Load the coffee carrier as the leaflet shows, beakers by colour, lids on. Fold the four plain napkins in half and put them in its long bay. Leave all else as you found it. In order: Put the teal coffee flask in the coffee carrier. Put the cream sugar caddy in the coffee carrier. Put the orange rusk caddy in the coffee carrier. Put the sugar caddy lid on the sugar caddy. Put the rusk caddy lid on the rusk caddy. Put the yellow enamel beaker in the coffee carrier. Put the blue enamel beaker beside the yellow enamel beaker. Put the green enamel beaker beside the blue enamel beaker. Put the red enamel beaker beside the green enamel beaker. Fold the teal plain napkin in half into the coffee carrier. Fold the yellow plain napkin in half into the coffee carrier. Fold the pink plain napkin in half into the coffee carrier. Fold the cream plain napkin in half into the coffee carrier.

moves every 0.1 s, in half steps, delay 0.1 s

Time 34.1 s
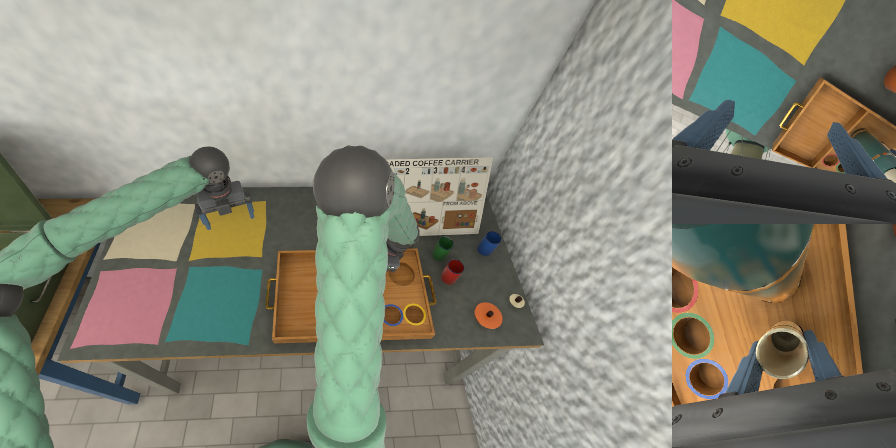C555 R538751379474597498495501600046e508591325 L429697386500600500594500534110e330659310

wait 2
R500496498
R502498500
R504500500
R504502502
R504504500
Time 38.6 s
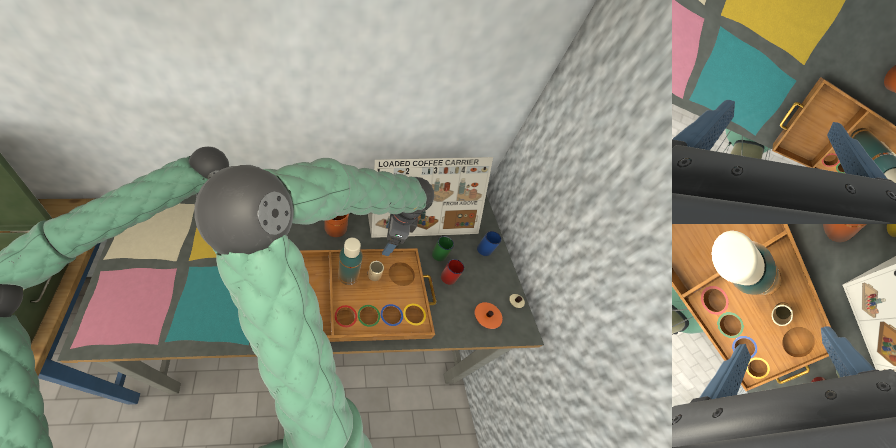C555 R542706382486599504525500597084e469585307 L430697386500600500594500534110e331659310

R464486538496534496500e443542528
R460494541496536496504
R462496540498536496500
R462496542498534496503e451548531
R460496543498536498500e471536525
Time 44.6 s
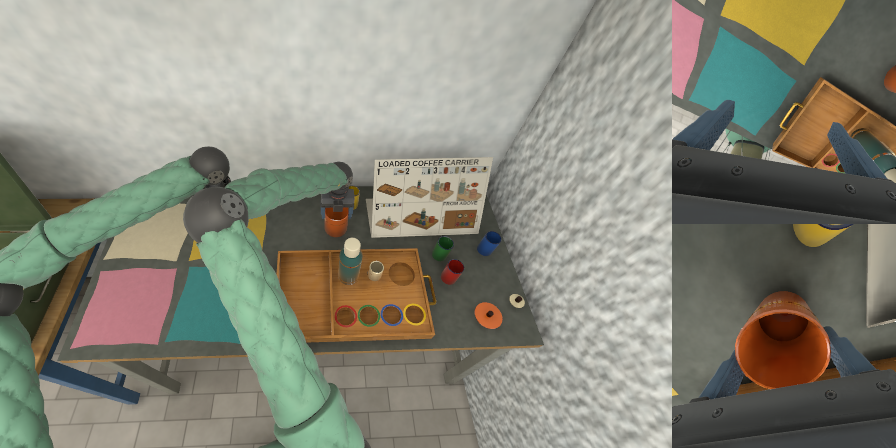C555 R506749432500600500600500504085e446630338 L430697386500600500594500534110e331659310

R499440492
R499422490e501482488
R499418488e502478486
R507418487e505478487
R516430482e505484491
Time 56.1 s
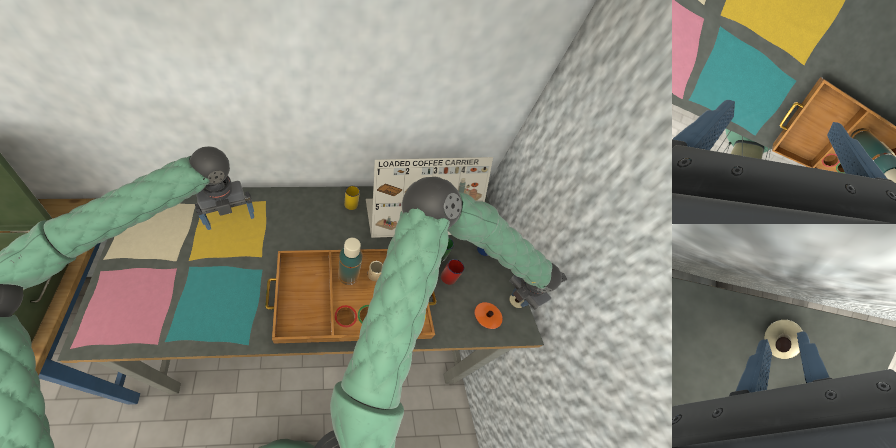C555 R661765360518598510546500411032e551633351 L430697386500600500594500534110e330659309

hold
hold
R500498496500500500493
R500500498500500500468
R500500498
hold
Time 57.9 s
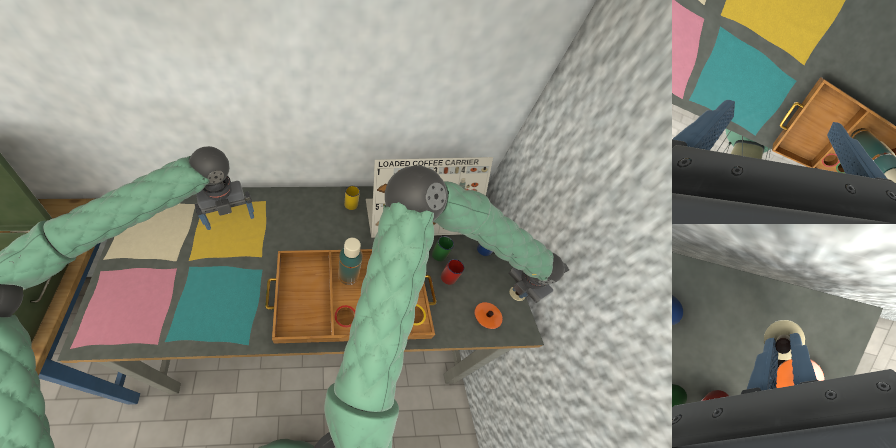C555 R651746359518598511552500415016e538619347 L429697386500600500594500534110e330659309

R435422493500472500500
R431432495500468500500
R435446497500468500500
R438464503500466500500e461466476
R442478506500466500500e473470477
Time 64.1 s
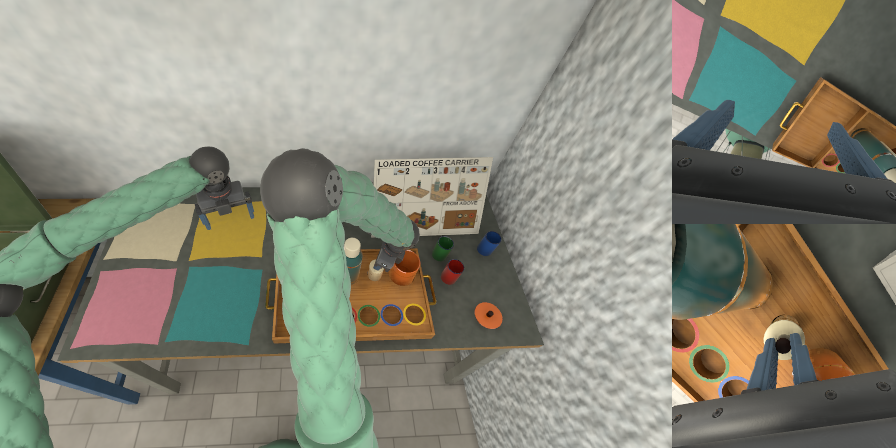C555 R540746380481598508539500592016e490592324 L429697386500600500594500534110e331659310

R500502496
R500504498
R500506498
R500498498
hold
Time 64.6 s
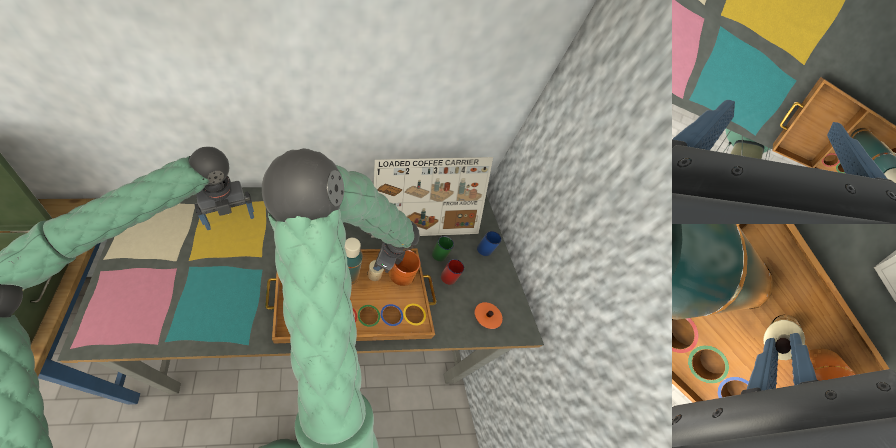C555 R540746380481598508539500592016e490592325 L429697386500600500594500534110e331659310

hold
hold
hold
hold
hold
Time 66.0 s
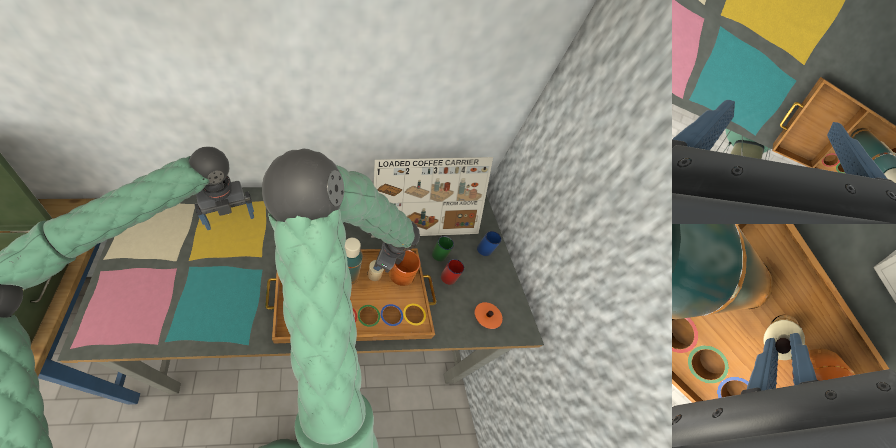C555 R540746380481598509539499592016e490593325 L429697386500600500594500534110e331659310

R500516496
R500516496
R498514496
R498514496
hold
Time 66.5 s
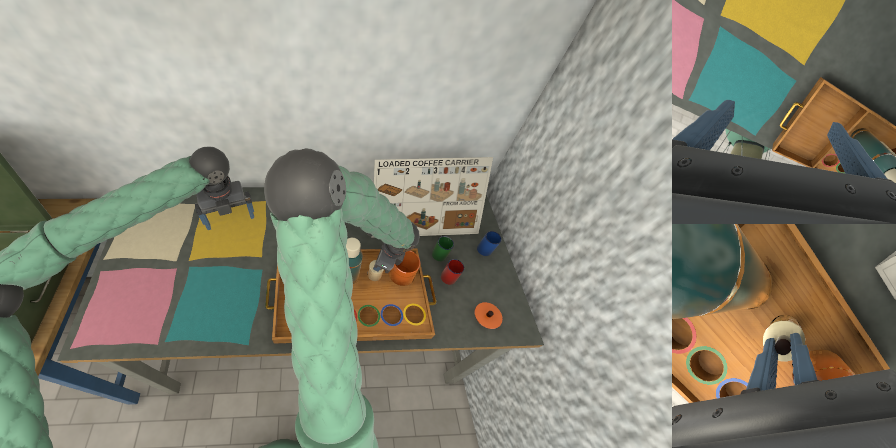C555 R540747380481598509538499592017e491593326 L429697386500600500594500534110e331659310

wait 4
R498514496
R498516496
hold
R500518498
R500520498
R498522496
R498524496
R498526496
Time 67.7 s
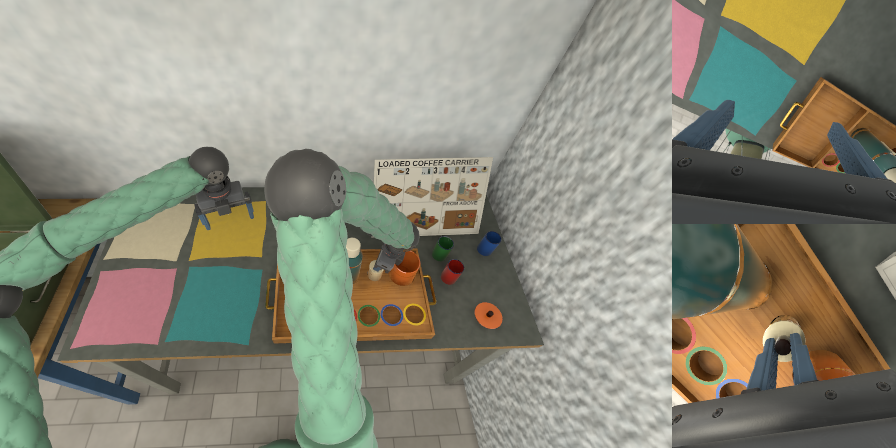C555 R540747380481598509538499592016e491593326 L429697386500600500594500534110e331660310

hold
R498528496
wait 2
R500520498
R500512498
R498506496
R498500496500500500518
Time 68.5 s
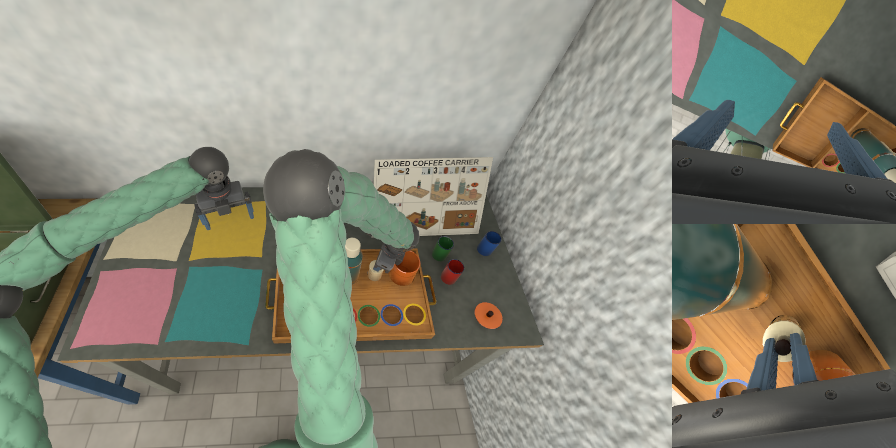C555 R540747380481598508539500592016e490594326 L429697386500600500594500534110e331660310

hold
hold
R498500496
R498498496
R498494496
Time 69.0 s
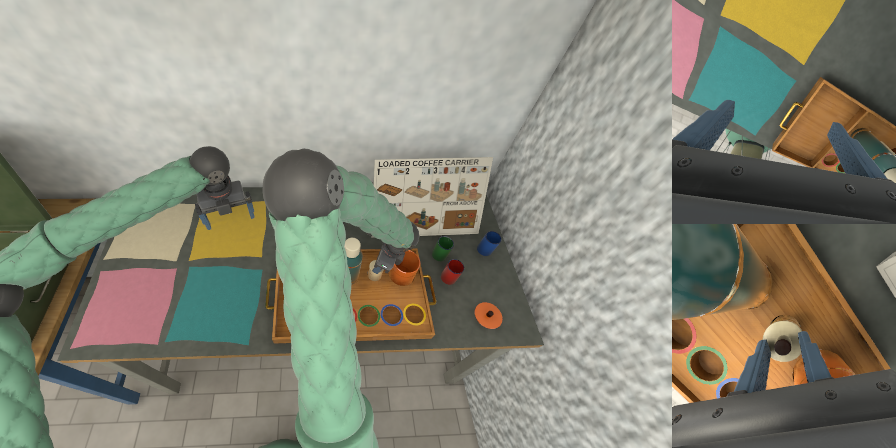C555 R540747380481598508539500592034e490593326 L430697386500600500594500534110e331659310

R498488496
R500476498
R500462498
R500450498e478492486
R498446496
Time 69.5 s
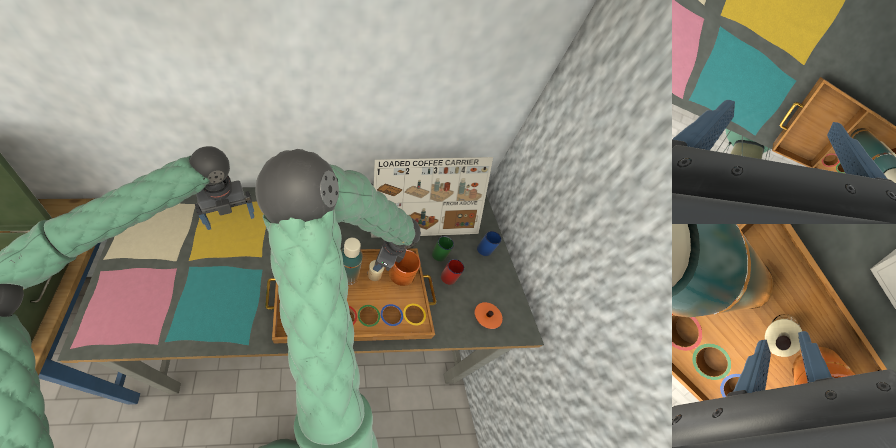C555 R540741380481598508539500592034e487590321 L429697386500600500594500534110e331659310

R500462498
R500484498
hold
hold
hold
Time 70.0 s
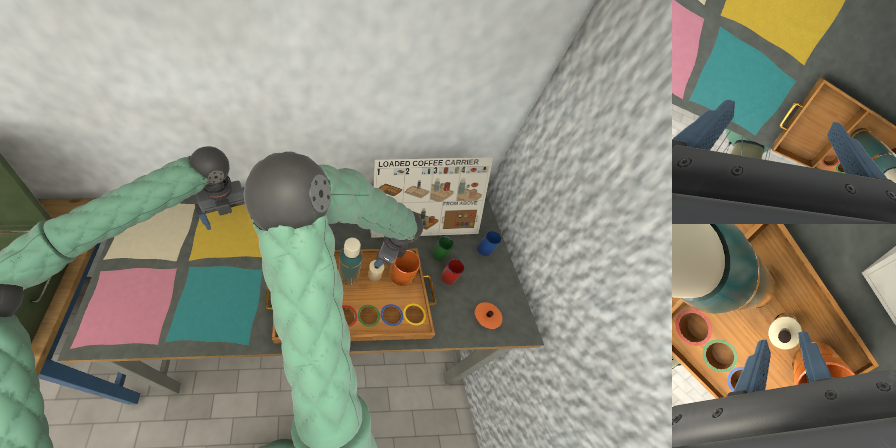C555 R540736380481598508539500592034e485589319 L430697387500600500594500534110e331659310

hold
R502486496
R506476495
R514462497500502498500
R523454493500506498500
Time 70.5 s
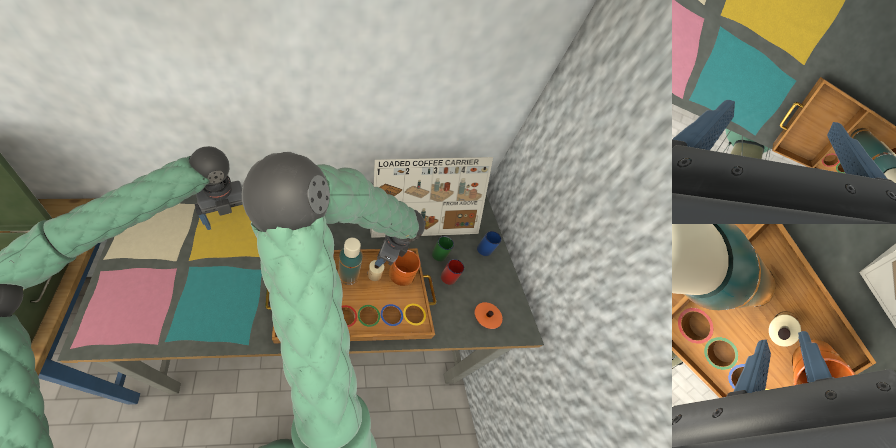C555 R541733379481598508539500592034e484588317 L429697386500600500594500534110e331659310

R537454486500512498500
R548462479500520498500
R557476472498526496500e502510514
R563488467496532496500e503516524
R564498463495534494500e503522530
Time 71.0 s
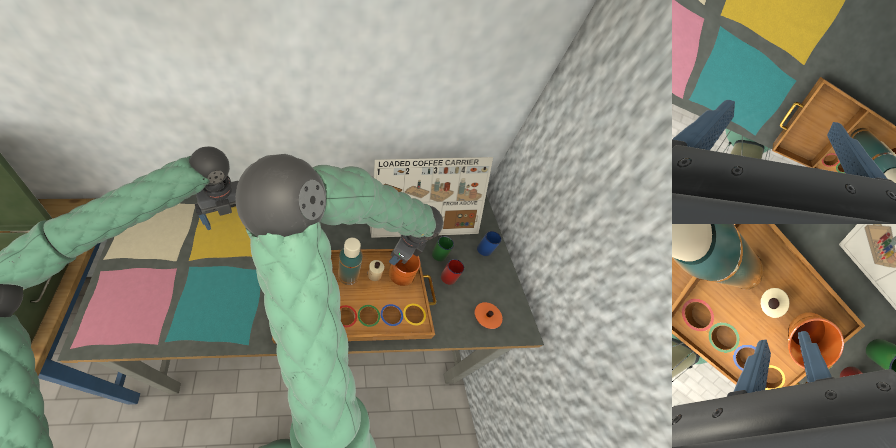C555 R554725374485598510556500583034e484586315 L430697386500600500594500534110e331659310

R566498463495536494500
R564496463495536494500
R564496463495536494500
R564498463495536494500
R566498463495536494500
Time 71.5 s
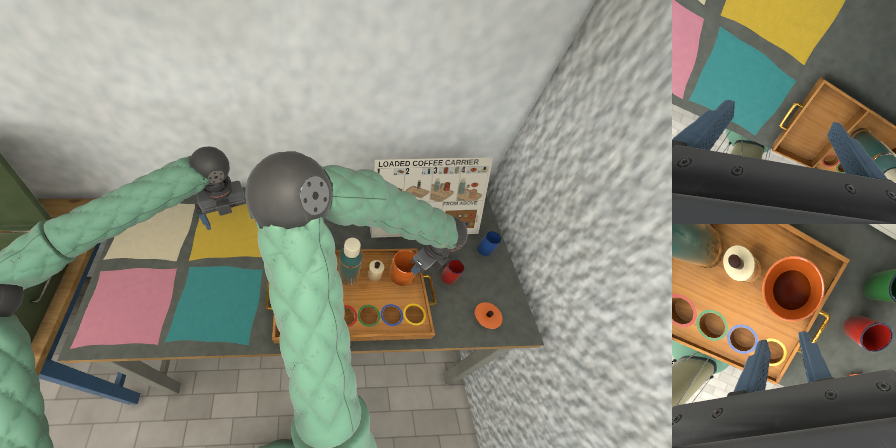C555 R571725365492599509579501561034e486590321 L429697386500600500594500534110e331659310

R569502464496534496500e520528540
R569504466496536496500e527528541
R571508468496536496500e529534545
R571512470496536498500e532542551
R572514474498534498500e536544552
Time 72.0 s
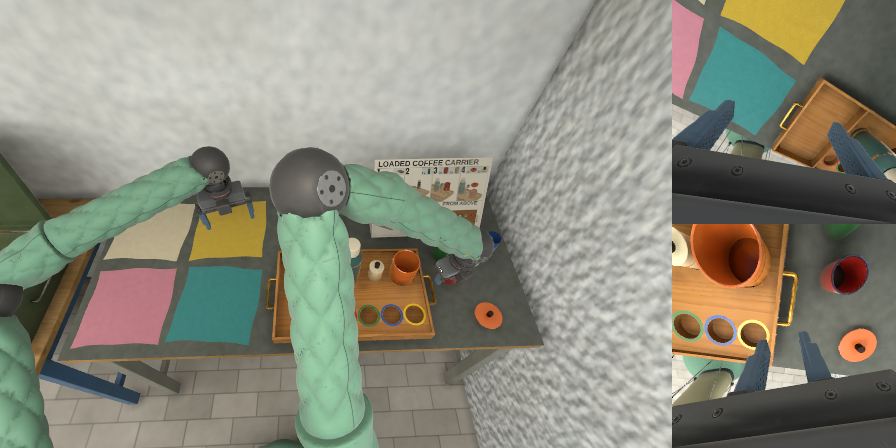C555 R589728357497600507594501533034e494596329 L430697386500600500594500534110e331659310

R572516476496536498500e540546552
R572518476496536498500
R572516476496536498500
R572516474496534498500
R572516474496534500500
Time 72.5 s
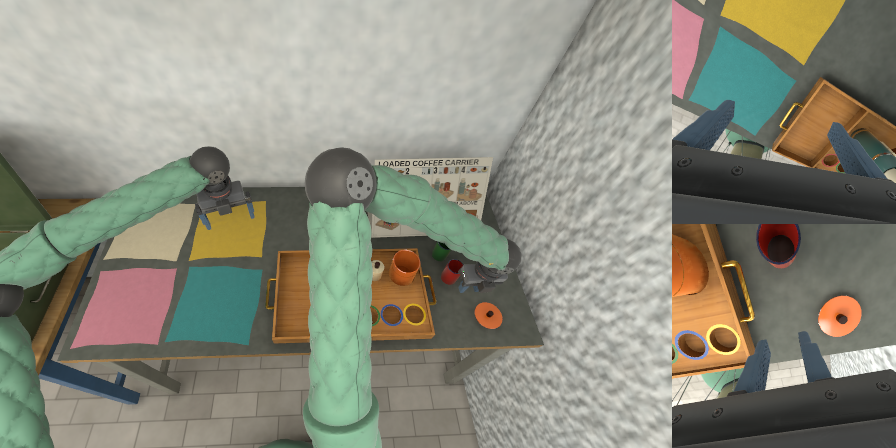C555 R608733352499600504600501502034e506605339 L430697386500600500594500534110e330659310

R572518474498536500500
R572518476498536498500e552550539
R566522479496530498500e550550537
R556530482498524498500
R543542487498516500500
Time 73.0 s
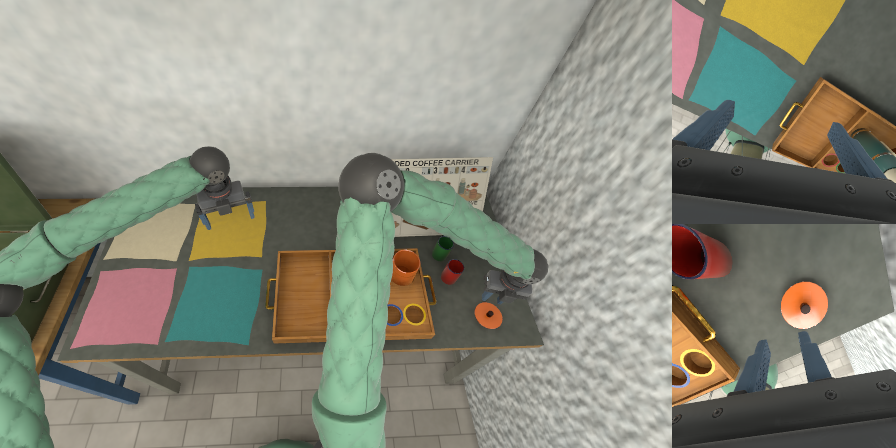C555 R625739347500600501597500474034e520615347 L430697386500600500594500534110e330659310

R533548492500510500500
R524550495
R518544498
R512530499e520528514
R506518497e513520511
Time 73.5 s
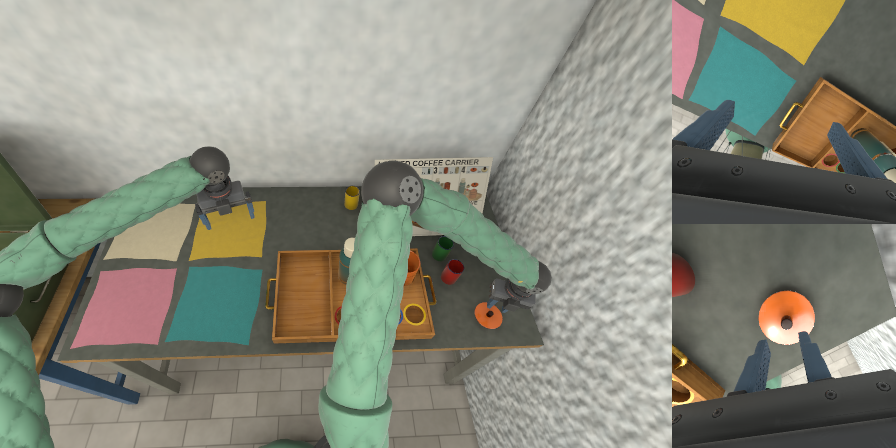C555 R632752346500600501595500470034e530622351 L430697386500600500594500534110e330659309

R502506498e505516510
R500500498e499514510
Re497514508
hold
hold
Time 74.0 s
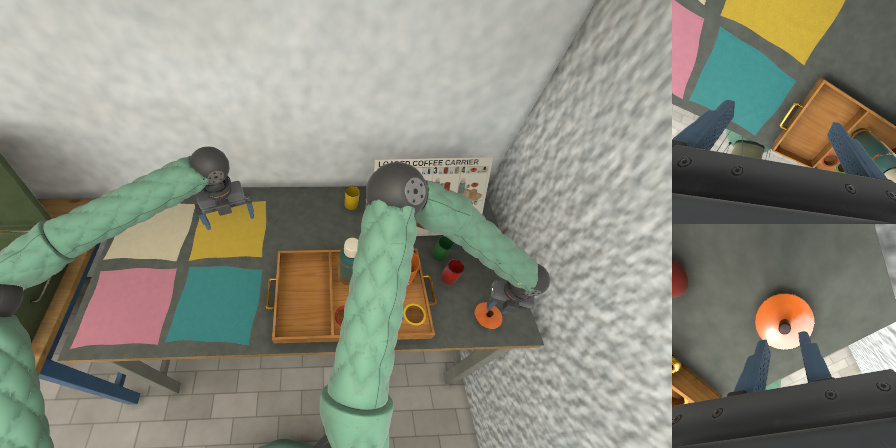C555 R632753346500600501595500470034e531623351 L429697386500600500594500534110e330660310

R500502496
R500510496500500500496
R500520496
R500530496498502500500
R500534496
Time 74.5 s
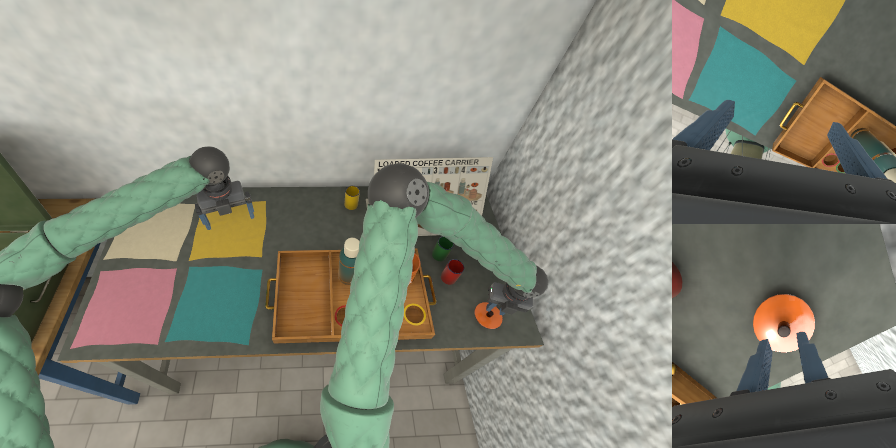C555 R632757346500600500595500470030e533625352 L430697386500600500594500534110e330659310

R500532498e512528515
R500526498
R500524496
R500518496
R500510498
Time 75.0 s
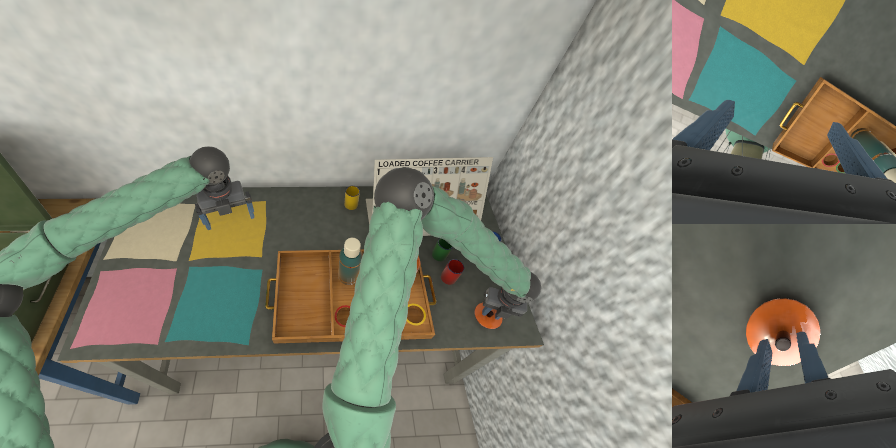C555 R633765346500600500595500469030e536629353 L430697386500600500594500534110e330659309

hold
R498498498
hold
hold
R500496498500500500470
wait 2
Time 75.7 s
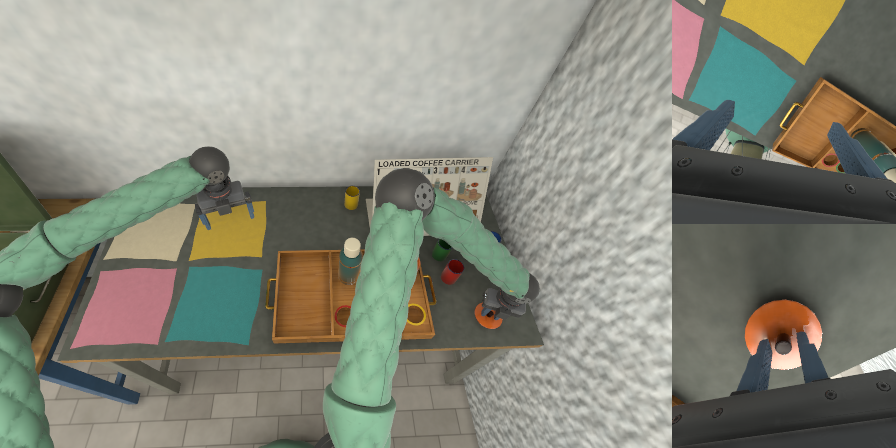C555 R633766346500600500595500469030e537630354 L430697386500600500594500534110e330659310

hold
hold
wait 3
R498488498
R498476498
R500458496
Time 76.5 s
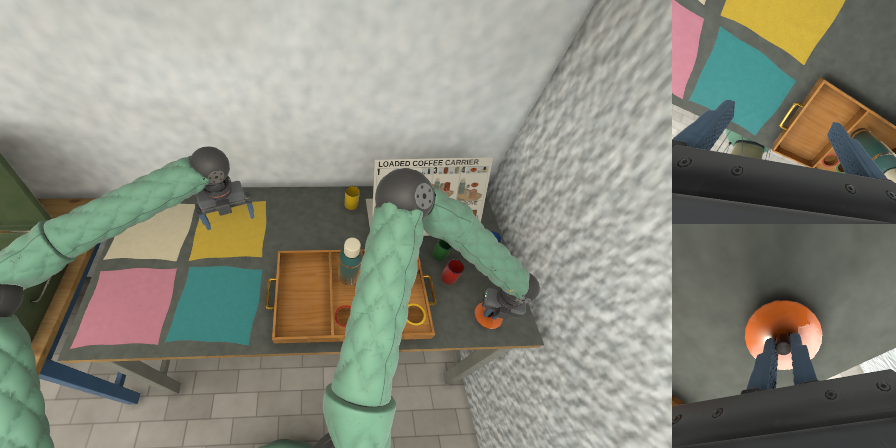C555 R632765346500600500595500469016e535629354 L430697386500600500594500534110e330659309

R500444496e475486497
R500428496e471478493
R498420498
R490420501
R479426506
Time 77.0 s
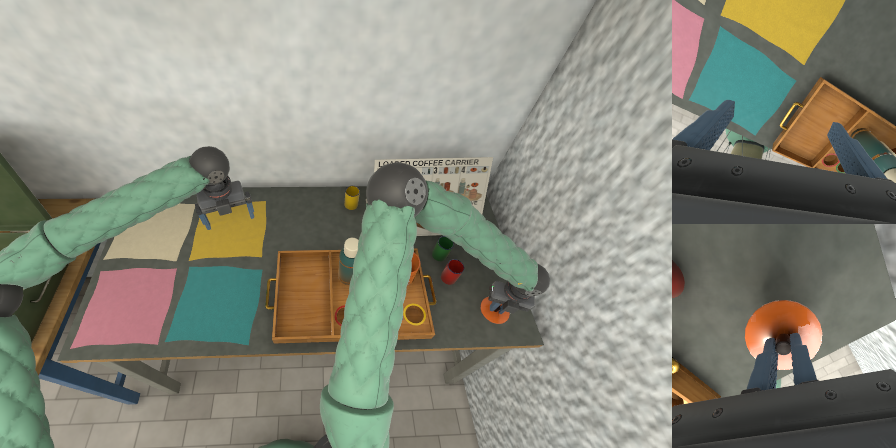C555 R632749346500600500595500469016e528621350 L429697386500600500594500534110e330659309

R462436516
R446444524e427486498
R429452532
R420456537
R418460537
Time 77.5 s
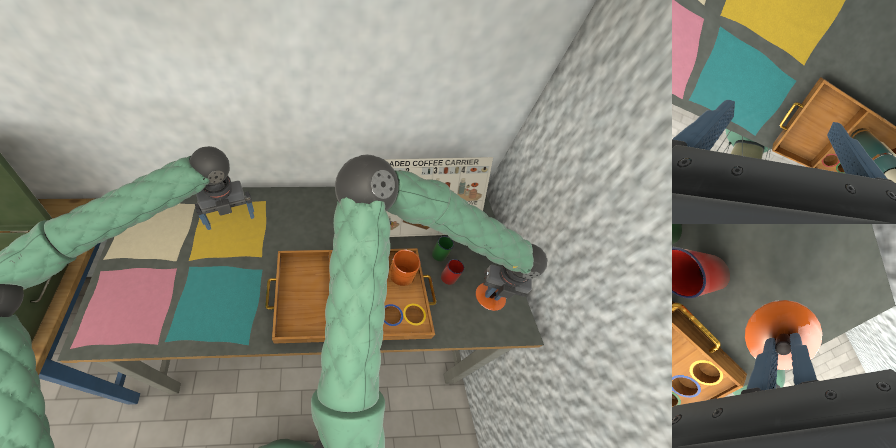C555 R619735352500600500595500469016e508616348 L429697386500600500594500534110e330659310

R418464539e409502496
R420470537e413502493
R421476535e417508495
R425484532e421514496
R425492532e425518496
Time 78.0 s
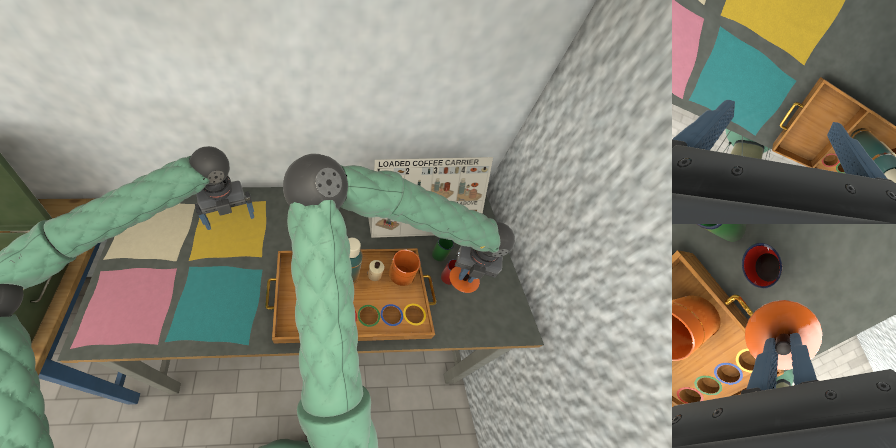C555 R599728362500600500595500469016e487614345 L430697386500600500594500534110e330659310

R425494532e427520496
R427494532e429520496
R427494532e431520493
R427496532e433522491
R427496532e433524491
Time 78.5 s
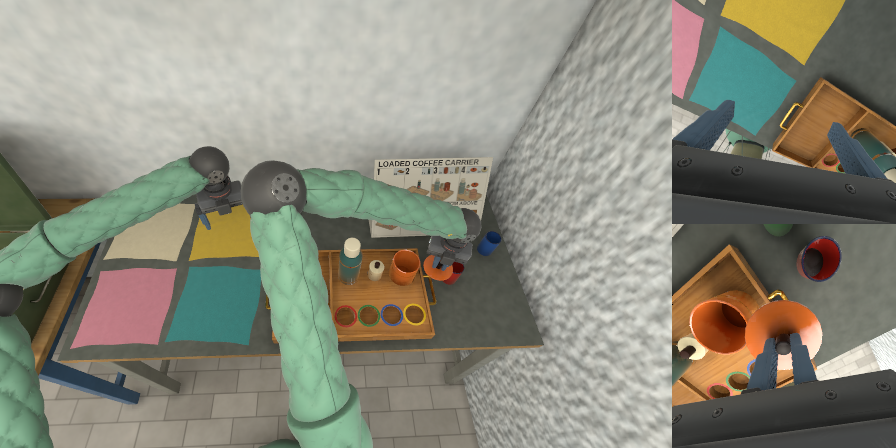C555 R580728371500600499595500469016e469617341 L429697386500600500594500534110e331659310

R429496532e437524491
R439498527e447524494
R450504522e458524499
R467510514e474522505
R481514506
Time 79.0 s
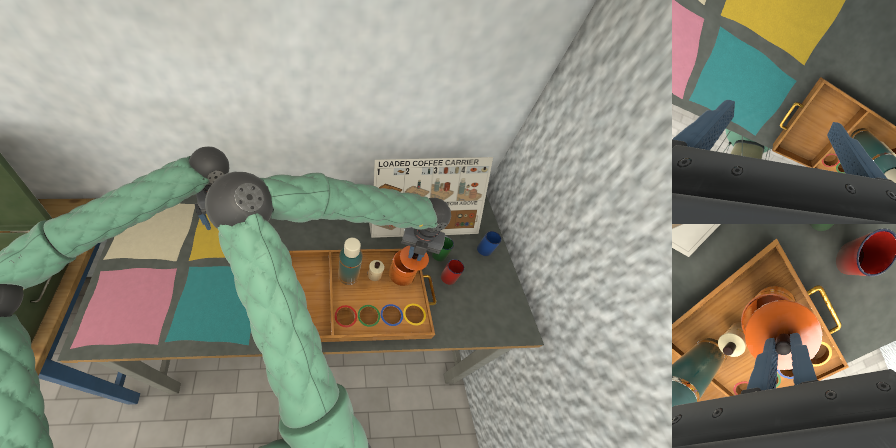C555 R564729379500600499595500469016e458620338 L429697386500600500594500534110e331659310

R492518501
R498518498
R500512498
R498504498
R498500496
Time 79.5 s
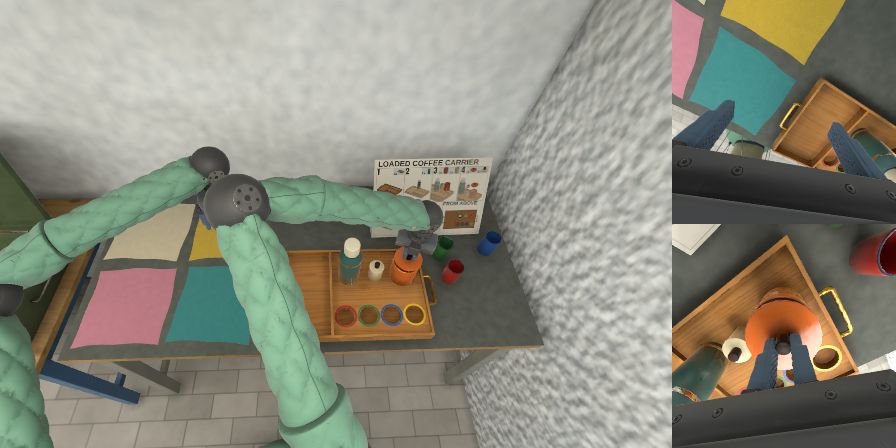C555 R563733380500600499595500469016e457622340 L430697386500600500594500534110e331659310

hold
hold
hold
R500496498
R500496500
R500498500
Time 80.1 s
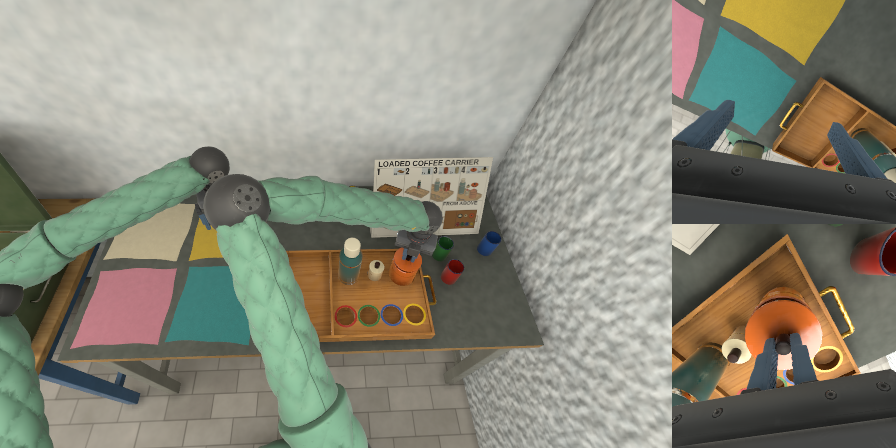C555 R563734380500600500595500469016e457622340 L430697386500600500594500534110e331659310

R500500500
R500502498
R500502498
R500502498
R500502498
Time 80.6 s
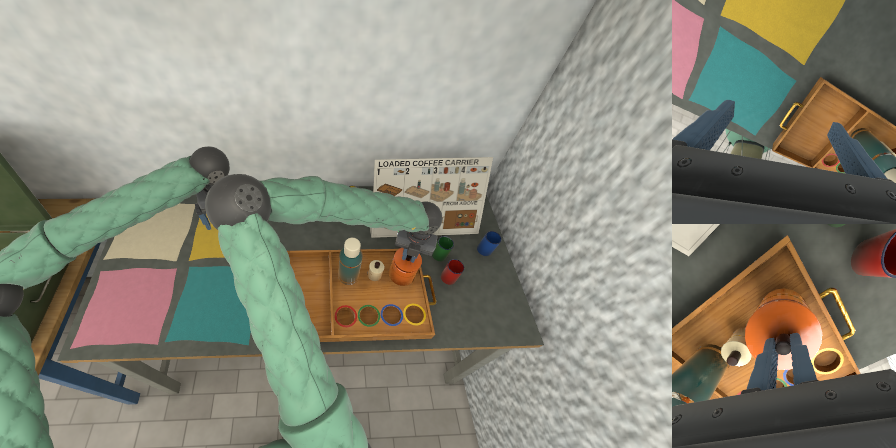C555 R563735380500600500595500469016e458623341 L430697386500600500594500534110e331659310

R500502496
R498502496
R498502498
R500504498
R500504498
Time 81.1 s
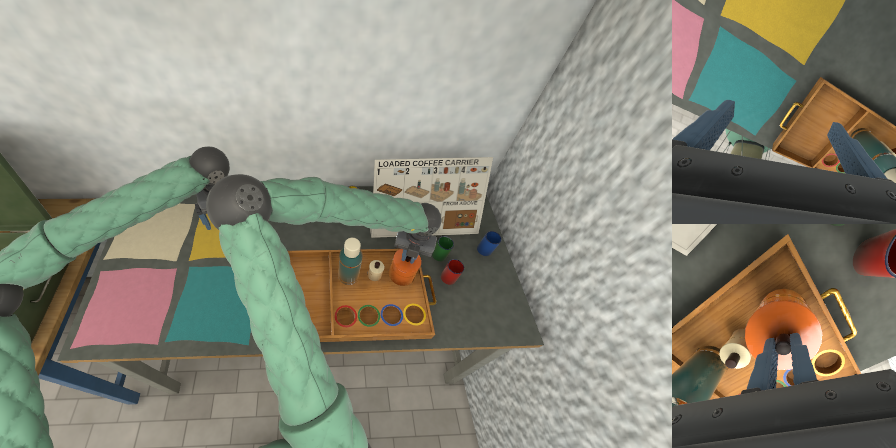C555 R563737380500600499595500469016e458624341 L429697386500600500594500534110e331659310

R500504496
R500502496
R500502498
R498502498
R498504498
